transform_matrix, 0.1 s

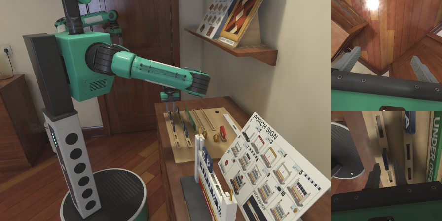R 470 -195 86, 0 0 -100, 82 -58 0, 28. L 477 377 433, 0 0 -100, 0 100 0, 110. Base. Camera -369 -1130 705, 58 68 -44, 74 -67 -5
right matrix: 0.579 0.815 -0.003 0.470 0.815 -0.579 -0.004 -0.195 -0.005 -0.001 -1.000 0.086; gripper: 0.028
left matrix: -1.000 0.000 -0.002 0.477 0.000 1.000 -0.001 0.377 0.002 -0.001 -1.000 0.433; gripper: 0.110
base: 0.000 0.000 0.000

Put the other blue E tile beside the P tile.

right matrix: 0.579 0.816 -0.004 0.469 0.816 -0.579 -0.003 -0.194 -0.005 -0.001 -1.000 0.066
left matrix: -1.000 0.000 -0.002 0.477 0.000 1.000 0.000 0.377 0.002 0.000 -1.000 0.433
